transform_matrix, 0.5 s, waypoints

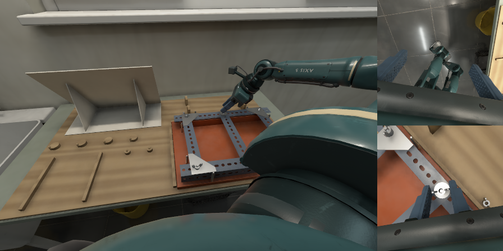R 397 -498 107, 46 24 -86, 48 -88 0, 32. L 278 366 289, 1 0 -100, 62 -78 1, 110. Base. Head -39 43. Camera 94 -52 480, 57 -46 -68, -63 -78 0
right matrix: 0.750 0.480 0.455 0.397 0.412 -0.877 0.245 -0.498 0.517 0.004 -0.856 0.107; gripper: 0.032
left matrix: 0.783 0.622 0.008 0.278 0.622 -0.783 -0.001 0.366 0.005 0.006 -1.000 0.289; gripper: 0.110
base: 0.000 0.000 0.000
head: -0.680 0.750

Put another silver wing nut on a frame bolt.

right matrix: 0.750 0.480 0.455 0.397 0.413 -0.877 0.245 -0.498 0.517 0.004 -0.856 0.102; gripper: 0.002
